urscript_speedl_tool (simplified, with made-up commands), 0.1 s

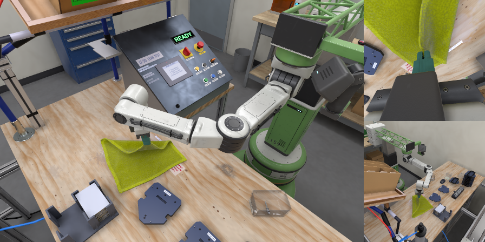R -136 676 575, 8 100 2, -15 0 99, 2. Camera 1701, 1 70 72, 100 -1 0

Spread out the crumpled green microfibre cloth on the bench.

speedl(in_tool([-0.002, 0.253, -0.072, -0.35, -0.34, 0.28]), a=5)
rq_move(254)
